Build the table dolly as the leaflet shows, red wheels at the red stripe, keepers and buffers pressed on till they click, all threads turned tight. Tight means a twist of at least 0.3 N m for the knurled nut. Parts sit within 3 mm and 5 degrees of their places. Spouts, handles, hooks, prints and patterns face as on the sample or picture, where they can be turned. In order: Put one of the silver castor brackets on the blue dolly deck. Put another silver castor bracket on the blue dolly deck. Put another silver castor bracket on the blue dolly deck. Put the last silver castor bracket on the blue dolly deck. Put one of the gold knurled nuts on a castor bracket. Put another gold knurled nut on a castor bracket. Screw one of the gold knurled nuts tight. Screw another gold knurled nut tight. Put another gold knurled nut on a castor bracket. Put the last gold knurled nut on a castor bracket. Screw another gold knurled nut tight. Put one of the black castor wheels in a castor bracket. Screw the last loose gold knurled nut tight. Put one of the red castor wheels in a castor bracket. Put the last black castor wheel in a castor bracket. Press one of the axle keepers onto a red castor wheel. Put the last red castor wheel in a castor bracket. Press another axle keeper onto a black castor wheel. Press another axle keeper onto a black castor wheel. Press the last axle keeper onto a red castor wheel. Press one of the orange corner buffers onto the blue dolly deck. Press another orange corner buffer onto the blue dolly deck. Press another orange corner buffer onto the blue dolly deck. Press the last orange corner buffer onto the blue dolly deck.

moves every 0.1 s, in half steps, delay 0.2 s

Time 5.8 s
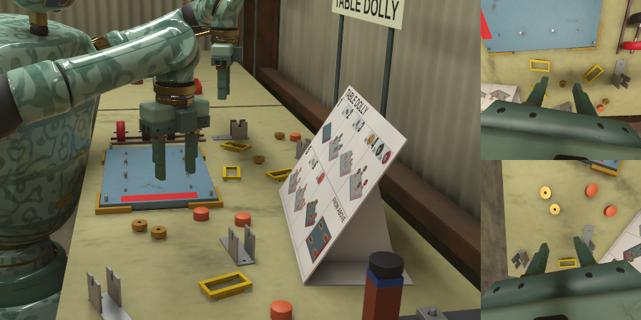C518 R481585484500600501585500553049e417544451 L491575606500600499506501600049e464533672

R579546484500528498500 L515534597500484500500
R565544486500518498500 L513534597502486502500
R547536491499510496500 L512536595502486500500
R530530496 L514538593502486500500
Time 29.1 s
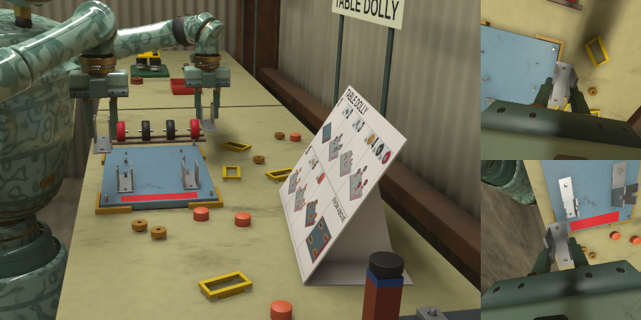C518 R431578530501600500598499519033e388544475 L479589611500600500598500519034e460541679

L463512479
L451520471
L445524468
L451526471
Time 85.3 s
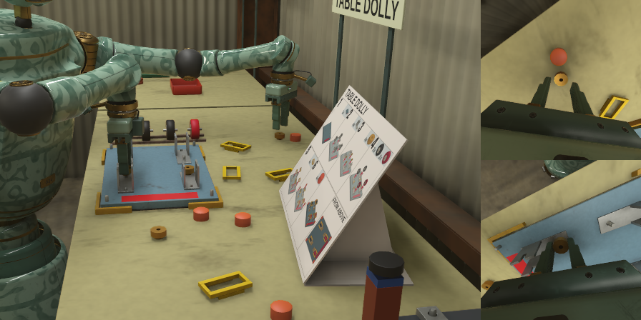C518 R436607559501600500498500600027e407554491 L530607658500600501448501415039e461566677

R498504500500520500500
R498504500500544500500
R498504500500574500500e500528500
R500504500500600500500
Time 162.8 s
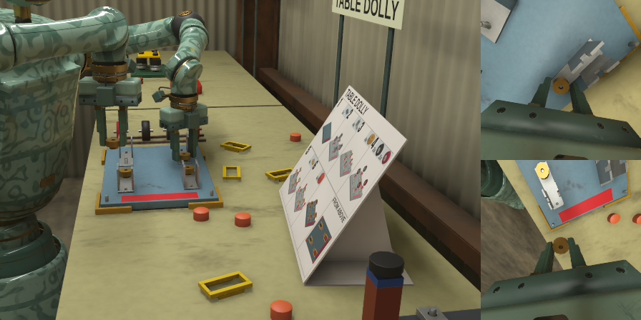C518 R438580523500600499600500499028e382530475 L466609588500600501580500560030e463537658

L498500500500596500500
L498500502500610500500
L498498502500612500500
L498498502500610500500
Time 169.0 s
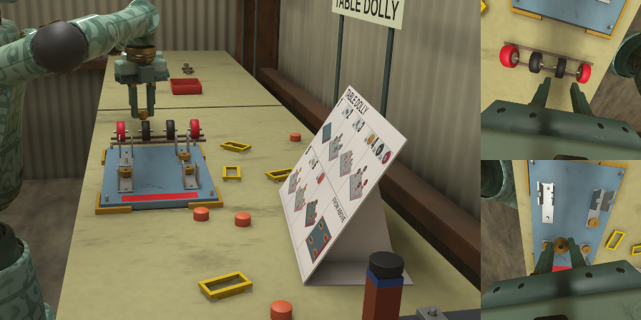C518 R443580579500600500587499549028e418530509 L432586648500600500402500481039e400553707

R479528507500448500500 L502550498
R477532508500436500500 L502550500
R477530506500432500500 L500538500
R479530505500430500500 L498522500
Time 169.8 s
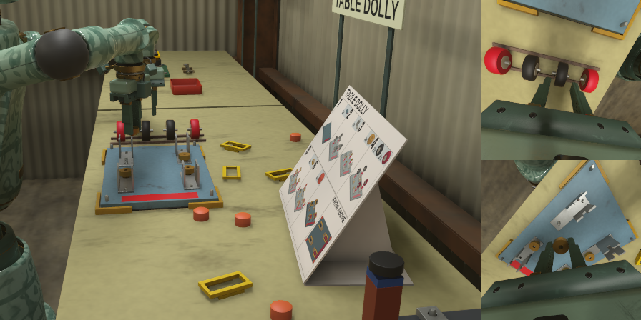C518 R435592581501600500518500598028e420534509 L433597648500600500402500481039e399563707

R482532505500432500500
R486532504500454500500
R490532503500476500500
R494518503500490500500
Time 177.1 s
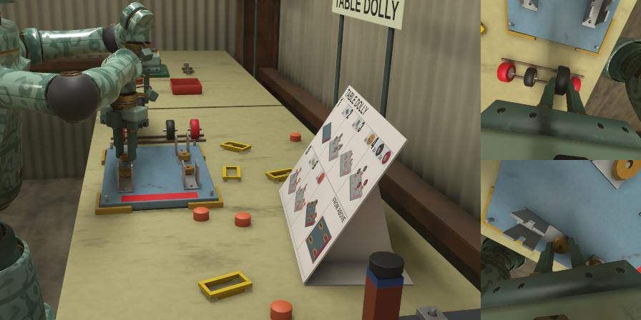C518 R431607583500600501574500433028e423554509 L432585635499600500402500481022e405551698

R500502500500614500500
R500502500500616500500
R500502500500616500500
R500502500500616500500
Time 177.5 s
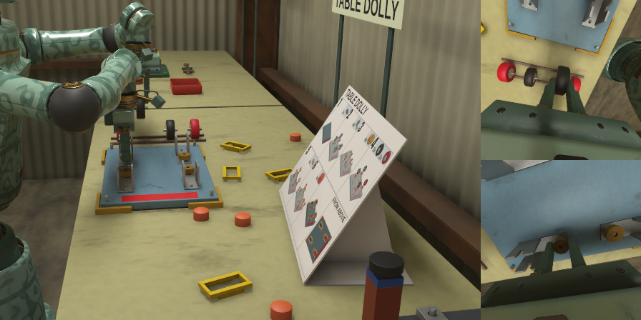C518 R431607583500600501486501401028e423559510 L432585635499600500402500481022e405551698

R500502500500614500500
R500502500500614500500
R500502500500614500500
R500502500500614500500
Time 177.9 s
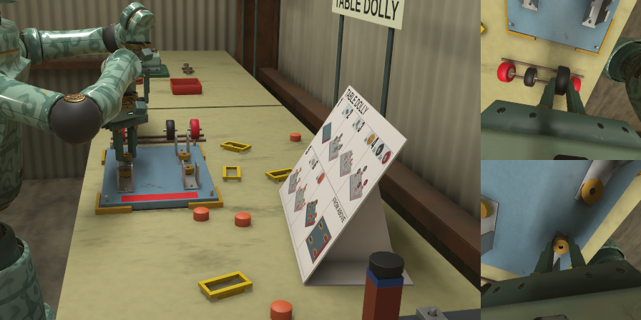C518 R431608583500600500421501438028e423565511 L432585635499600500402500481022e405551698

R500502500500616500500
R500502500500614500500
R500502500500614500500
R500502500500606500500
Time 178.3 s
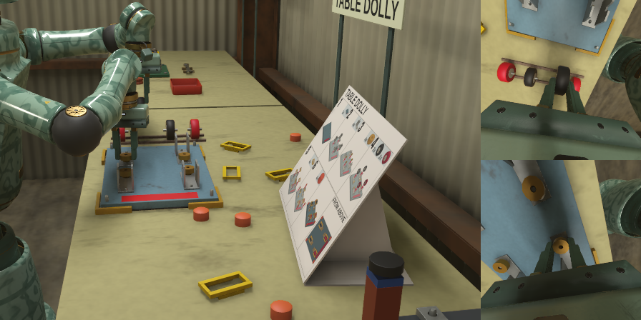C518 R431608583500600500402500520028e423572512 L432585635499600500402500481022e405551698

R500502500500566500500
R500502500500524500500
hold
hold
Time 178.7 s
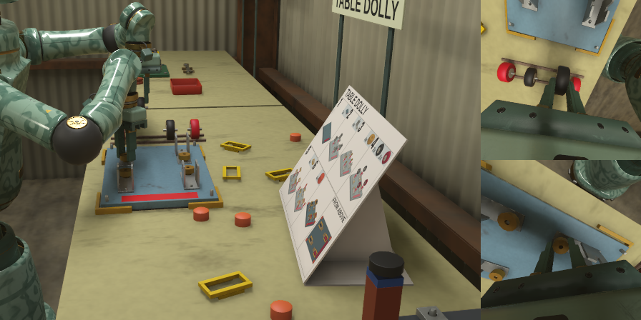C518 R431608583500600500424500565028e422575514 L432585635499600500402500481022e405551698

R500502500500500500510
hold
hold
L498498500
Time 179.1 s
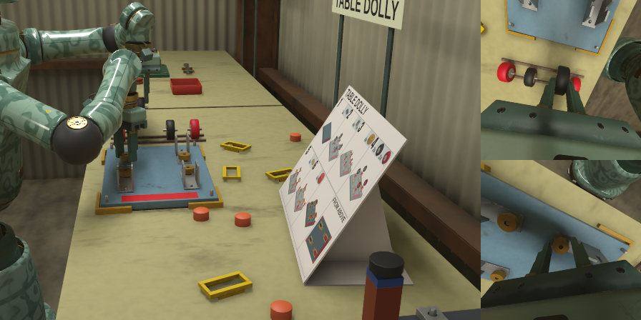C518 R431608583500600500424500565038e422576514 L432586635499600500402499481022e405551698

R498498500500492500500
R498500500500452500500
R498500498500408500500
R498498498500388500500
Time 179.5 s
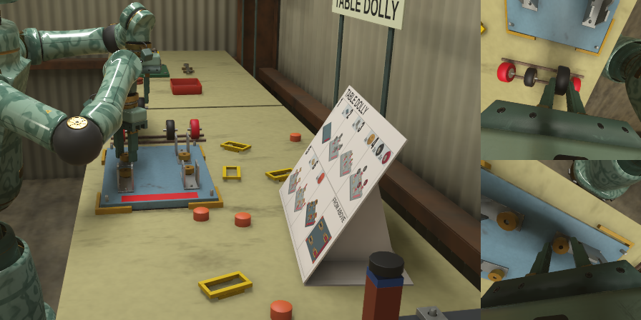C518 R431608583500600500410500544038e422574513 L432586635499600500402499481022e405551698

R498498500500384500500
R500498500500384500500
R500498500500386500500
R500498500500384500500
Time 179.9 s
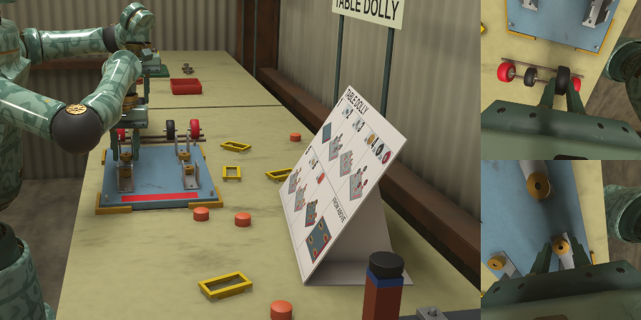C518 R431608583500600500405500468038e423567511 L432586635499600500402499481022e405551698

R498498500500384500500
R498498500502384500500
R500498500502386500500
R500498500500384500500
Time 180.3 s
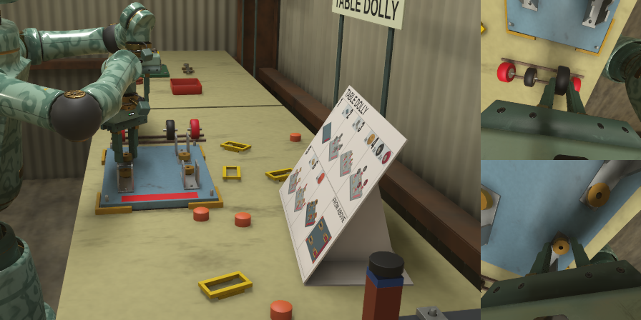C518 R431608583500600500465500407038e423561510 L432586635499600500402499481022e405551698

R500498500500386500500
R500498500500386500500
R498500498500386500500
R498500500500384500500
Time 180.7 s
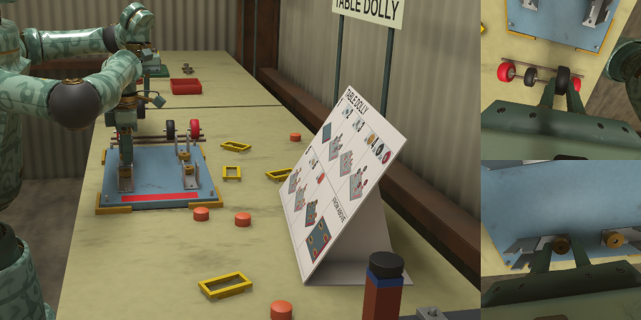C518 R431608583500600500550500413038e423555510 L432586635499600500402499481022e405551698

R498498500500384500500
R500498500500386500500
R498498500500384500500
R498498500500384502500
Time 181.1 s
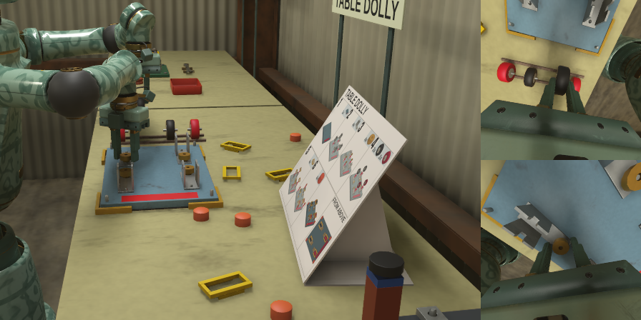C518 R431608582500600500600500495038e423550510 L432586635499600500402499481022e405551698

R498498500500384502500
R500498500502386500500
R500498500502384500500
R498500500500384500500
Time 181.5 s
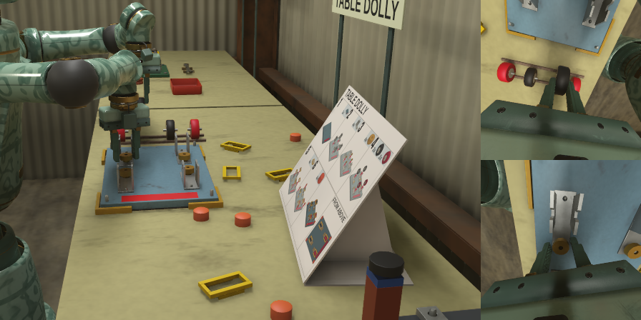C518 R431608583500600501567500574038e423545510 L432586635499600500402499481022e405551698

R498500500500386500500
R498498500500384500500
R498498498500392500500
R498498500500434500500
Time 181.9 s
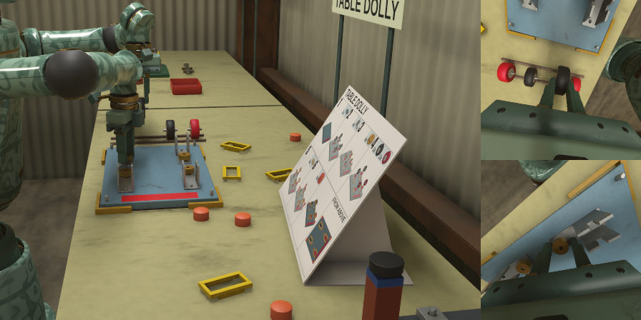C518 R431608583500600500496500600038e422541511 L432586635499600500402499481022e405551698

hold
R500498500
R500498498500500500500
hold
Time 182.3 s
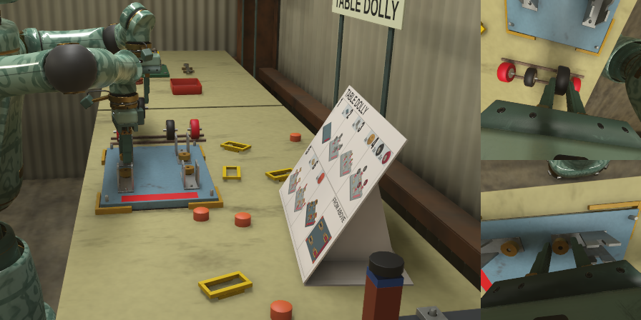C518 R431608583500600500467500594038e422540511 L432586635499600500402499481022e405551698

R498500500
R498500500500502500462
R500498500500514500500
R500498500500534500500
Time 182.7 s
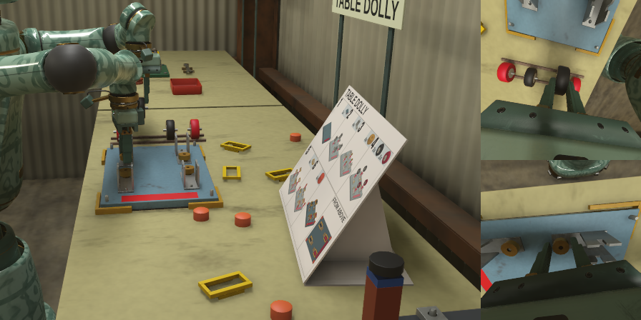C518 R431608582500600500467500595028e422540511 L432586635499600500402499481022e405551698

R500498500500568498500
R500498500500598500500
R500498500500610500500
R500498500498612500500
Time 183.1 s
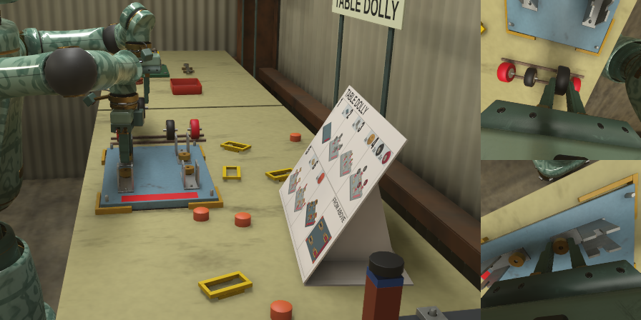C518 R431608582500600500516500599028e422542510 L432586635499600500402499481022e405551698

R500498500500612500500
R500498500498614500500
R500498500498612500500
R500498500498612500500
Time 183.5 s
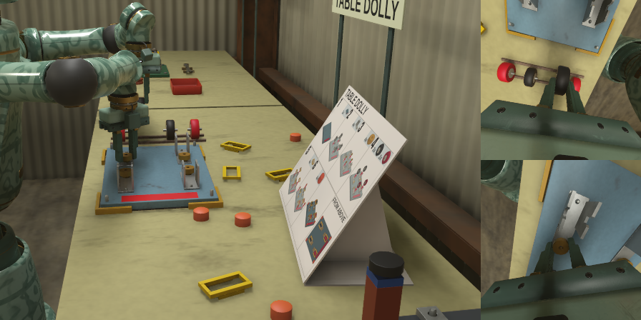C518 R431608583500600501590500543028e423547510 L432586635499600500402500481022e405551698

R500498500498612500500
R500498500498614500500
R500498500500614500500
R500498500500612500500
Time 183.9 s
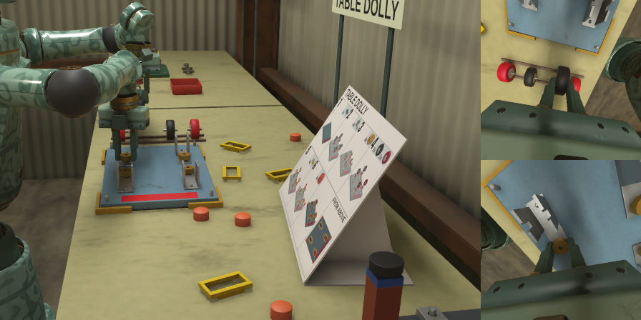C518 R431608583500600501591500459028e423551509 L432586635499600500402500481022e405551698

R500498500500612500500
R500498500500612500500
R500498500500612500500
R500498500500614500500
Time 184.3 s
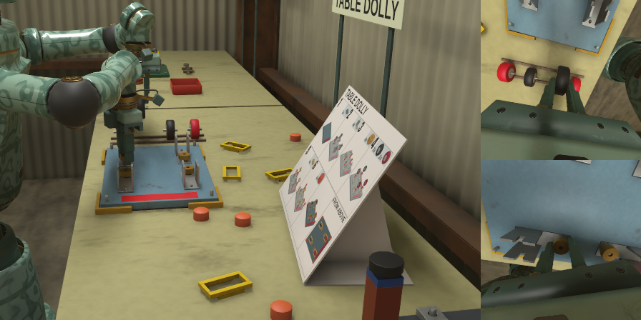C518 R431608583500600501528500404028e423557510 L432586635499600500402500481022e405551698

R500498500500612500500
R500498500500612500500
R500498500500612500500
R500498500500614500500
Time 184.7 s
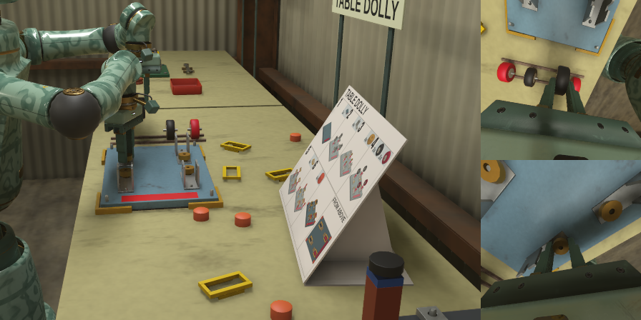C518 R431608583500600500455501411028e423562510 L432586635499600500402500481022e405551698

R500498500500614500500
R500498500500612500500
R500498500500612500500
R500498500500612500500
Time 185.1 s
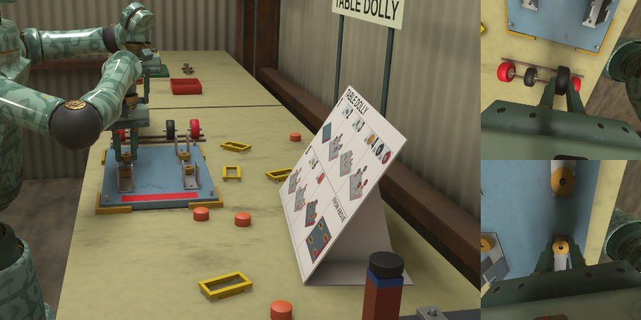C518 R431608583500600500401500488028e423568511 L432586635499600500402500481022e405551698

R500498500500612500500
R500498500500604500500
R500498500500564500500
R500498500500522500500
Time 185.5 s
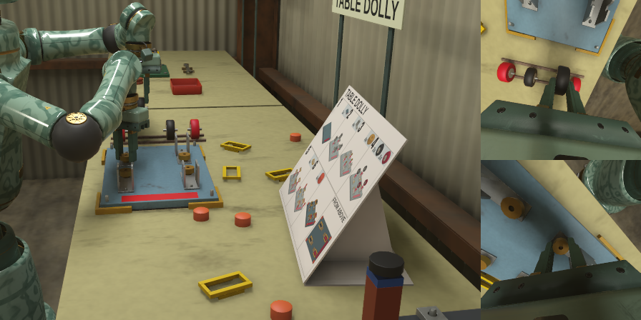C518 R431608582500600500418500558028e422575513 L432586635499600500402500481022e405551698

hold
hold
R500498500500498500511
hold
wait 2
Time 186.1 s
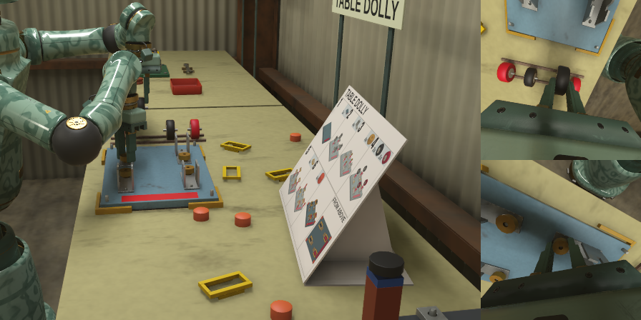C518 R431608582500600501425499566028e422575513 L432586635499600500402500481022e405551698

hold
hold
R498500500500492500500
R498500500500450500500
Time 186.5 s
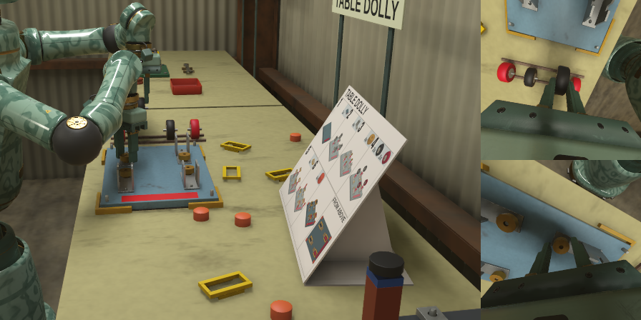C518 R431608583500600501425499566039e422575513 L432586635499600500402499481022e405551698

R498500500500406500500
R498498498500388500500
R498498498500384500500
R498498500500384500500
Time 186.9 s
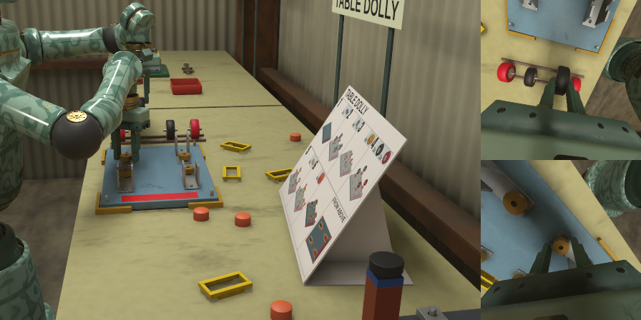C518 R431608582500600500400500501039e423570512 L432586635499600500402499481022e405551698

R500498500500384500500
R500498500500386500500
R498498500500386500500
R498498500502384500500
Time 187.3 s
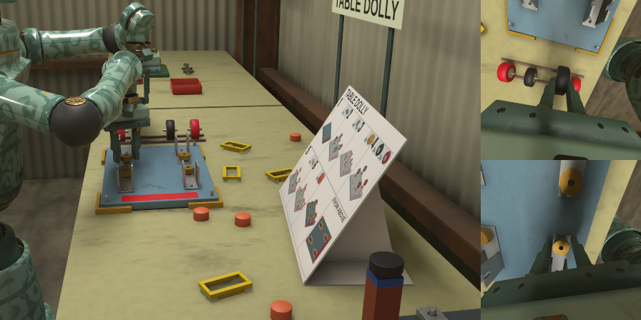C518 R431608582500600500428500431039e423563511 L432586635499600500402499481022e405551698

R498498500502384500500
R498498500500386500500
R500498500500386500500
R500498500500386500500
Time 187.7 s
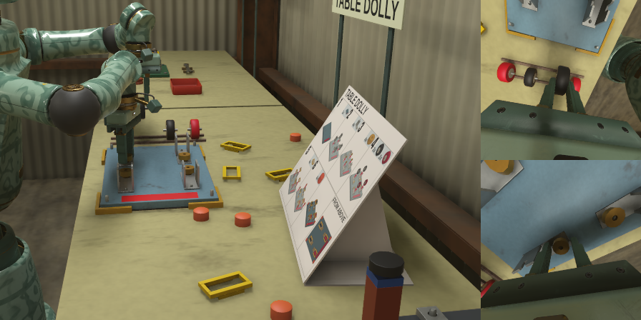C518 R431608583500600500519500402039e423557510 L432586635499600500402499481022e405551698

R500498498500386500500
R498498500500384500500
R498500500500384500500
R498500500500384500500
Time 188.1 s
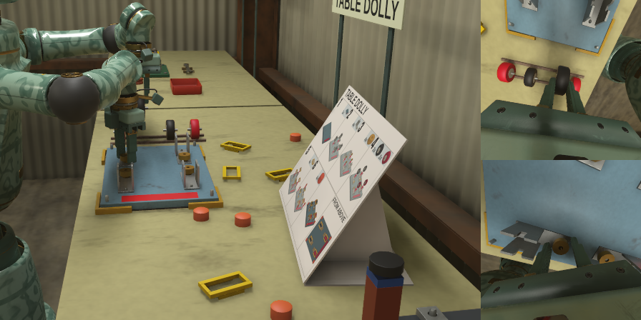C518 R431608583500600500588500452039e423552510 L432586635499600500402499481022e405551698

R498498500500384500500
R498498500500384502500
R500498500500386502500
R500498500502386500500
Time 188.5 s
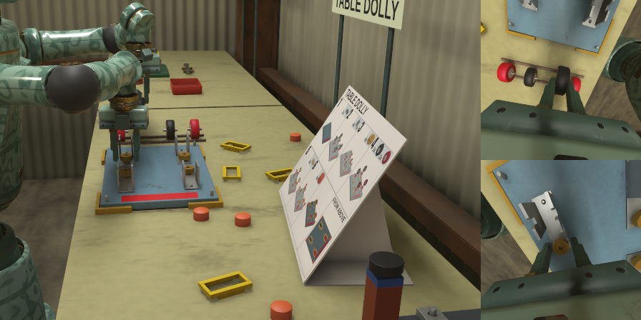C518 R431609583500600500592500538039e423547510 L432586635499600500402499481022e405551698

R498498500502384500500
R498498500500384500500
R498498500500384500500
R500498500500384500500
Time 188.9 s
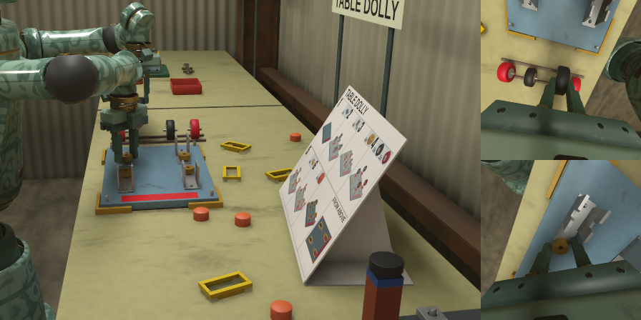C518 R431608583500600500529500596039e423543510 L432586635499600500402499481022e405551698

R498500498500392500500
R498500500500434500500
R498498500500478500500
hold
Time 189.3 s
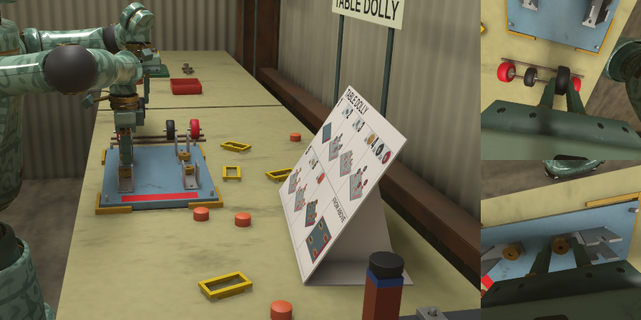C518 R431609582500600500468500595039e422540511 L432586635499600500402499481022e405551698

hold
R500500500500516500461
R500500500500536500500
R498500500500566500500
